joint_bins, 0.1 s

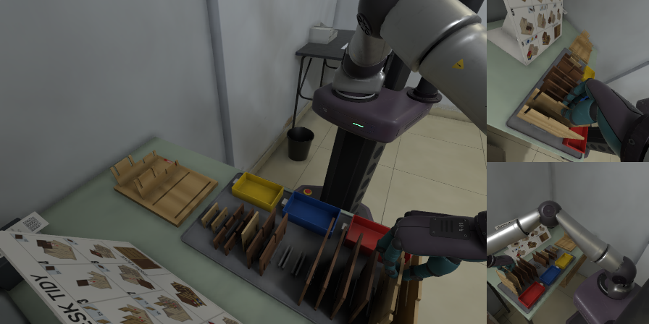R joints -31 60 43 65 -61 99 145, 472 369 157, 0 0 -100, 35 -94 0, 0, tips 16 40 124, 22 56 125, 4 55 124, -10 40 66, -21 39 60. Torso joints 682. Base. Camera 767 361 558, -44 -61 -66, -79 61 -5

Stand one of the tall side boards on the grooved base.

126 121 125 124 133 133 122 0 128 128 128 128 128 128 128 128 128 128 128 128 128 128 128 128 128 128 128
